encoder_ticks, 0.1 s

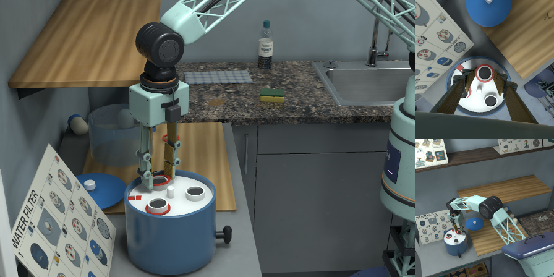R joints -27 49 73 -4 58 79, 886 408 184, 4 -5 -100, -76 -65 0, 58. Torso joints 216. Camera 837 1749 946, -5 -89 -45, -100 5 0
1744,2603,2875,2003,2706,2942,58,216

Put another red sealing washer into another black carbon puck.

1730,2600,2885,1960,2694,2980,44,216
